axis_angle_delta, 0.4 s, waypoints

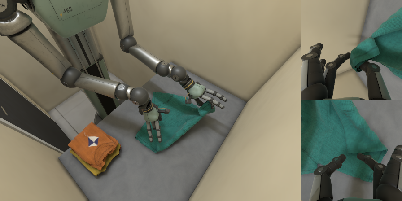R 554 0 89, 33 20 -92, 53 -85 0, 28, tips 0 -25 144, 23 102 130, 0 21 145, -23 102 130. L 708 214 161, 85 12 -52, -51 -8 -85, 0, tips 0 8 146, 23 -78 145, 0 -9 149, -23 -78 145. Base. Camera 757 -273 785, -39 41 -82, 74 67 -2

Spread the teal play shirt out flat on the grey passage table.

right position: 1.6 0.8 -3.1; rotation: -0.22 0.34 0.92 3.3; gripper: 3.1; thumb: 0.0 -0.1 0.1; index: 0.0 0.0 0.0; middle: 0.0 0.2 0.1; ring: 0.0 0.0 0.0
left position: 0.0 0.0 0.0; thumb: 0.0 -1.8 -0.9; index: 0.0 0.0 0.0; middle: 0.0 2.9 -1.6; ring: 0.0 0.0 0.0
base: 0.0 0.0 0.0
